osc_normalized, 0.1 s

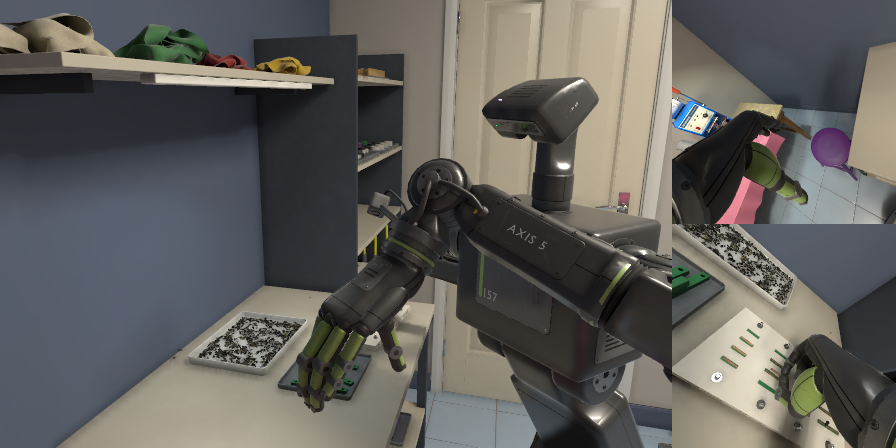R 4 -591 36, 0 -1 -100, 62 -78 1, 0, tips 18 38 106, 19 53 108, 7 44 65, -10 42 58, -22 40 53. L 488 134 362, 0 0 -100, -100 0 0, 96, tips 15 12 123, 21 -106 124, 4 -106 125, -13 -107 122, -28 -104 102. Base. Camera 748 575 662, -46 -85 -24, -88 48 -1

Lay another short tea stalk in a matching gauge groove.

[-0.015, 0.025, -0.022, 0.000, 0.000, 0.000, 1.00, 0.000, 0.000, 0.000, 0.000, 0.000, 0.000, 0.000, 0.000, 0.000, 0.000, 0.000, 0.000, 0.000, 0.000, 0.000, -0.002, 0.003, 0.000, 0.000, 0.000, 0.000, -1.00, 0.000, 0.000, 0.000, 0.000, 0.000, 0.000, 0.000, 0.000, 0.000, 0.000, 0.000, 0.000, 0.000, 0.000, 0.000, 0.000, 0.000, 0.000]
